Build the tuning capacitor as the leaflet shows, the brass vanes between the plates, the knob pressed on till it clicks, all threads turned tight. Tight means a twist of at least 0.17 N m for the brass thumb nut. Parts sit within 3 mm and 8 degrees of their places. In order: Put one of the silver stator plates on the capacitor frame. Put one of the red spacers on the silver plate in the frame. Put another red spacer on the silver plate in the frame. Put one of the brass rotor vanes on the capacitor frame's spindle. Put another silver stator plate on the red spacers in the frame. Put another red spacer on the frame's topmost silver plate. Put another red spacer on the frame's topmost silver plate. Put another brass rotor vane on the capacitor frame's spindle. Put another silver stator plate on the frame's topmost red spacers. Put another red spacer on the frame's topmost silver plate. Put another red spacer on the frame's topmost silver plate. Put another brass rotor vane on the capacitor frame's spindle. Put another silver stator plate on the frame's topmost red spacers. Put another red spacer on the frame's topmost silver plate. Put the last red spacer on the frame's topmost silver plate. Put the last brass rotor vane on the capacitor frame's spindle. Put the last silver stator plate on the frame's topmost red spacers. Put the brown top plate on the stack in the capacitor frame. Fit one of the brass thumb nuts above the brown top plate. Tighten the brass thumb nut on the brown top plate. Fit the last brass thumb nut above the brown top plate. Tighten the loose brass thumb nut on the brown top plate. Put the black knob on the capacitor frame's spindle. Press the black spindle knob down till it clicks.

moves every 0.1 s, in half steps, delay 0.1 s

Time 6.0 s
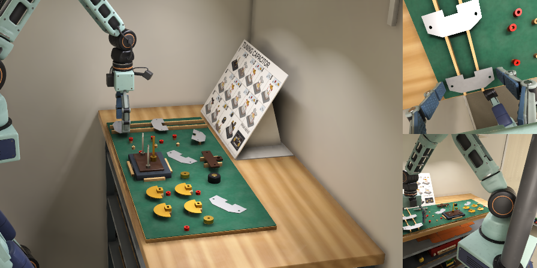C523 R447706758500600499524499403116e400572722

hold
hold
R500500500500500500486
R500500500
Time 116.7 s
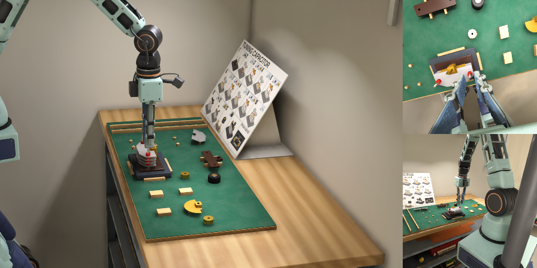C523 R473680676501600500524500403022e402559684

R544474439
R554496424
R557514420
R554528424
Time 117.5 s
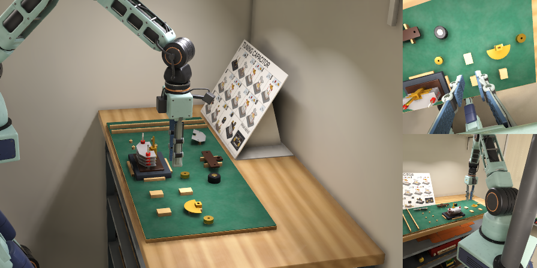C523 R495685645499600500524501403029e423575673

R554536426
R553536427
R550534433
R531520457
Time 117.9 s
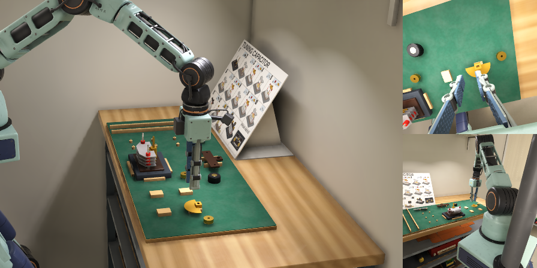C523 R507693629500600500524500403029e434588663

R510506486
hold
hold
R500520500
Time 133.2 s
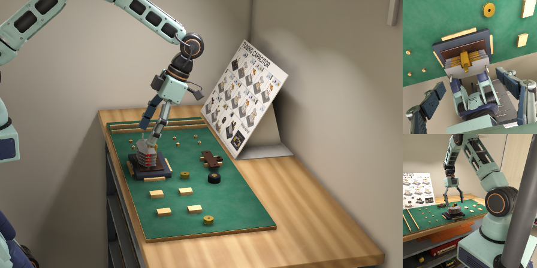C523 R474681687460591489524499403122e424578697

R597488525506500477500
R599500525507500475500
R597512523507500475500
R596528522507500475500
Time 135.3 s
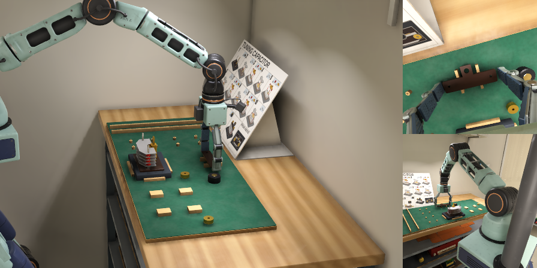C523 R517707698501600500524500403122e438598697

R500500500
hold
hold
hold
R500476500500500500496
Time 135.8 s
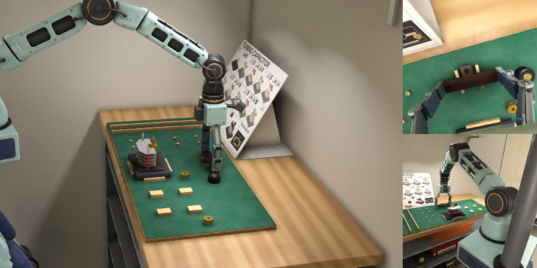C523 R517707698501600500524500403111e438598697

R496452499
R477432494
R455426490
R447422488
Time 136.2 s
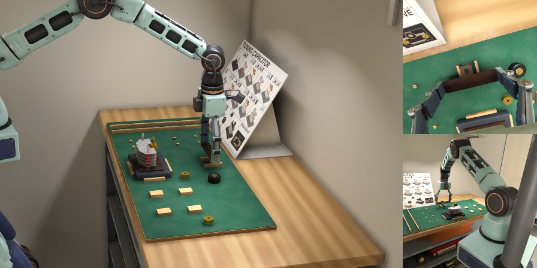C523 R514696697501600500524500403111e432588696

R444424487e444434499
R436432484
R426442482
R418464480
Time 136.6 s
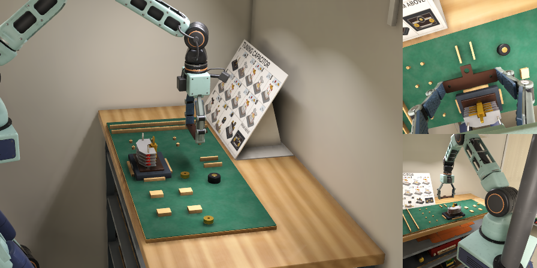C523 R501681694502600500524500403111e418573695

R413484478
R409496477
R409502477
R417524479
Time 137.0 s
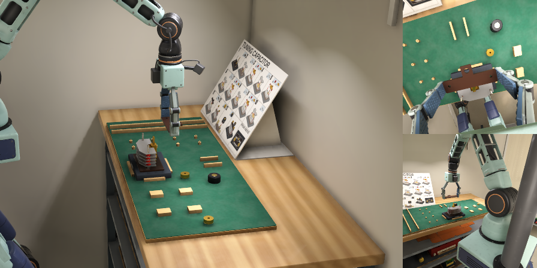C523 R482678689501600500524500403111e404562691

R431542485
R459532491
R487510496
hold
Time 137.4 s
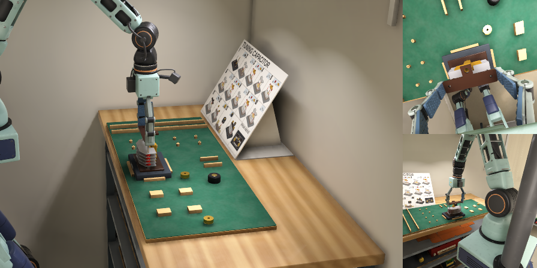C523 R470684686501600500524500403111e400560690

hold
R501502502
R501506502
R503508503
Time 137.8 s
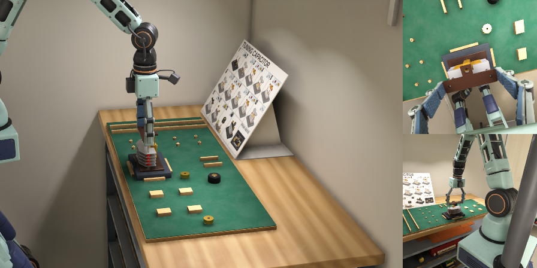C523 R470684687500600500524500403111e401560690

R502510501
R501510498
R500510500
R500510500
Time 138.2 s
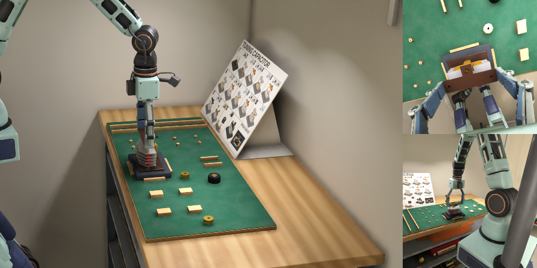C523 R470686687501600500524500403111e402561690

R500510500
R502510501
R502508501
R500508500
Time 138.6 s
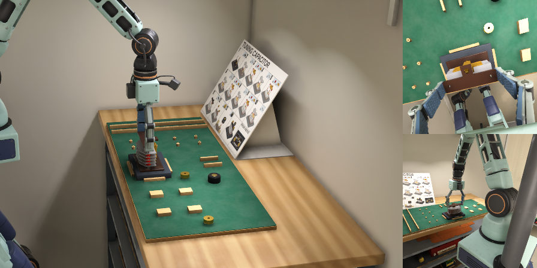C523 R470689687500600500524500403111e404561691

R500510500
R500510500
R500508500
R500508500
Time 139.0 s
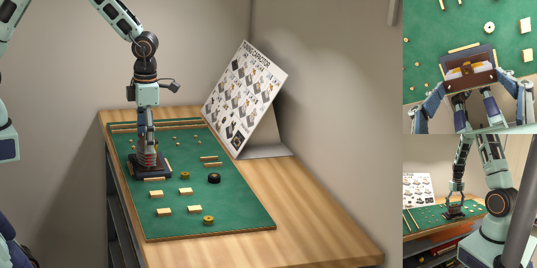C523 R470690687501600500524500403111e405562691

hold
hold
hold
R500500500500500500510
R500500500500500500509
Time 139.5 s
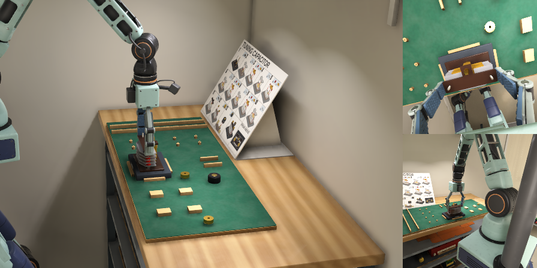C523 R470691687501600500524500403111e405562691

hold
hold
hold
hold
R500478500
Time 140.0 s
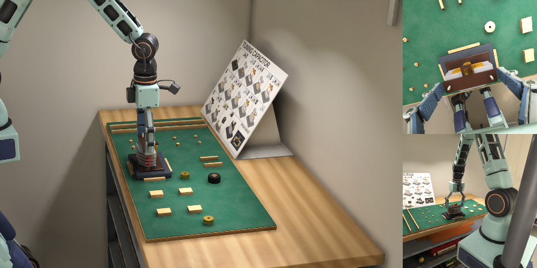C523 R470691687501600500524500403120e405562691

R500454500
R500442500
R507448498499500502460
R535460485499500502460
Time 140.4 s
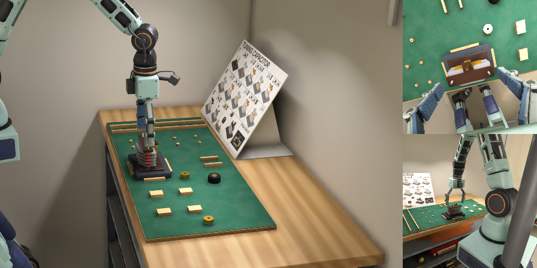C523 R470682687501600500524500403120e399559689

R564474470500500500460
R581488462500500500460
R585496461500500500460
R587500462500500500460
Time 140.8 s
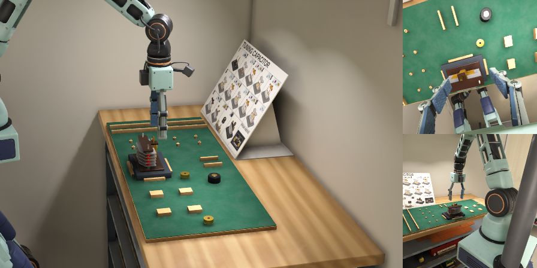C523 R484676680500600500524500403077e410565688

R580508464501500498466
R554538476
R528570487499500498500
R512588495e537536510
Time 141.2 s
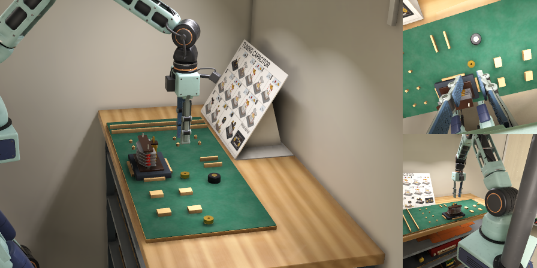C523 R498682674500600500524500403036e422574686

R502588501
R498556501
hold
hold
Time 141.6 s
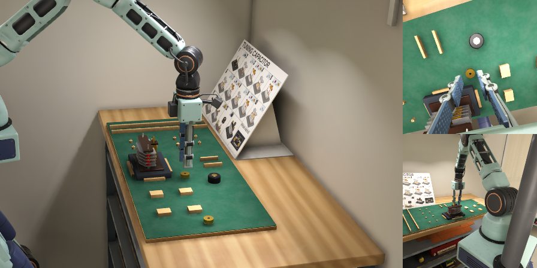C523 R499696674500600500524500403036e426579688

R500498500
R500504500
R500520500
R500538500
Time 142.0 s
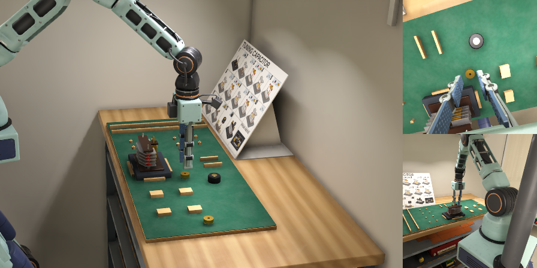C523 R499697674501600500524500403036e427579688

R500542500
R500536500
R500520500
hold
